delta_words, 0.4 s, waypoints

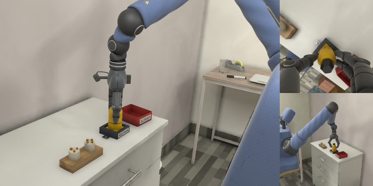R -60 472 1060, 0 100 1, -10 -1 99, 52, tips 0 -38 176, 15 36 178, -15 37 178. Base. Camera 553, 2 34 94, 100 -7 0

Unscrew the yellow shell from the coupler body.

R near 1 cw 10 open 6t500496500i500503500m500501500 B500500500
